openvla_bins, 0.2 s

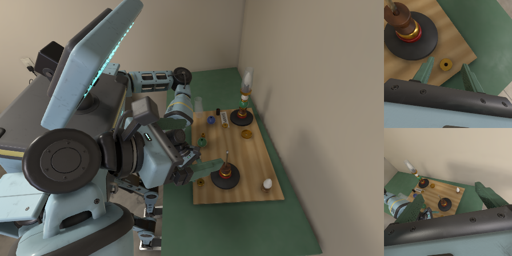R 8 27 348, 76 -5 64, 54 59 -60, 110. L 28 210 830, 49 82 29, -70 57 -43, 58. Base. Camera 1598, -8 -67 -74

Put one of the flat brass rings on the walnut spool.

128 128 128 128 128 128 255 133 142 138 128 128 128 135 128 128 128
